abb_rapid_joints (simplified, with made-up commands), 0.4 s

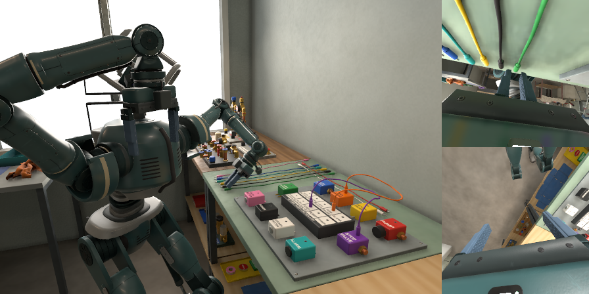R joints 156 45 -110 107 -38 105 -119, 300 -189 367, 0 0 -100, 0 100 0, 110. L joints 48 110 -78 125 125 -83 -128, 139 357 30, -47 -53 -71, 75 -66 0, 19. Torso joints 294. Base. Camera 750 -601 519, -54 80 -27, 83 55 -3
T_ROB_R: MoveAbsJ [156.5,44.6,-109.9,106.6,-38.0,105.1,-119.1], v10, fine, tool0;
T_ROB_R: g_MoveTo 110.0;
T_ROB_L: MoveAbsJ [48.3,110.4,-78.5,125.3,125.4,-83.2,-127.6], v10, fine, tool0;
T_ROB_L: g_MoveTo 19.2;
Set_torso [294.3];
Set_base [0.0,0.0,0.0];

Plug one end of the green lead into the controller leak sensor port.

T_ROB_L: MoveAbsJ [47.3,108.8,-80.1,124.3,124.0,-81.0,-128.3], v40, fine, tool0;
Set_base [-0.2,0.0,0.0];
